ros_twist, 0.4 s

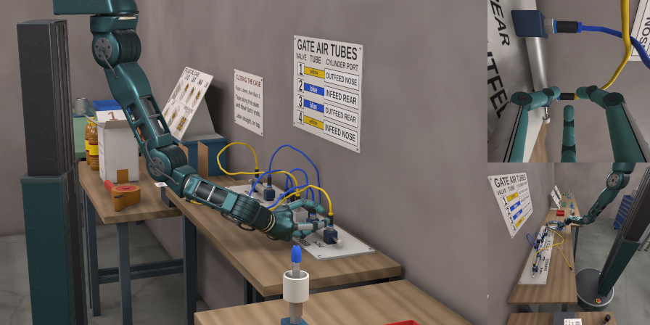R 631 -108 77, 95 32 0, 16 -47 87, 30, tips 0 -25 153, 20 12 152, -20 11 153. Base. Camera 398 -2044 697, 1 97 -23, 100 -1 -1

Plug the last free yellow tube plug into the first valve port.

twist: {linear: {x: -0.181, y: -0.074, z: -0.003}, angular: {x: 0.15, y: 0.04, z: -0.12}}
gripper: {position: 0.028}
thumb: {thumb_x: 0.000, thumb_y: 0.003, thumb_z: -0.001}
index: {index_x: 0.000, index_y: 0.000, index_z: 0.000}
middle: {middle_x: 0.000, middle_y: 0.000, middle_z: 0.000}
cmd_vel: {linear: {x: 0.000, y: 0.000}, angular: {z: 0.000}}
